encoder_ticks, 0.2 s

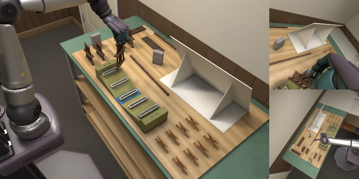R joints -46 20 -30 85 -25 70 82, 544 101 257, -3 3 -100, 56 -83 -4, 3, tips 15 39 124, 21 57 124, 4 56 122, -10 40 66, -21 39 60. Torso joints 600. Base. Camera 115 -631 861, 38 55 -74, 82 -58 0
1526,2277,1711,3013,1763,2841,2979,3,15,39,124,21,57,124,4,56,122,-10,40,66,-21,39,60,600,0,0,2048

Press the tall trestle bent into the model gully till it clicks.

1560,2286,1664,3050,1778,2882,3072,0,15,52,120,21,51,122,4,51,119,-10,40,66,-21,39,60,600,0,0,2048
